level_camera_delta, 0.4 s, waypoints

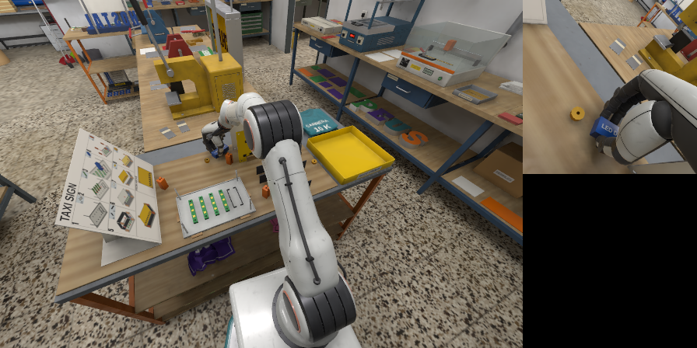R -225 673 746, 0 100 0, -76 0 65, 28, tips 21 40 176, 34 90 178, 9 90 178, -14 58 84, -30 58 76. Base. Head -17 48. Camera 712, 0 75 66, 100 0 0

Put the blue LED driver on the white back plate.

R506436486500481500485t502525492i498486496m500490496r499501497l500501497
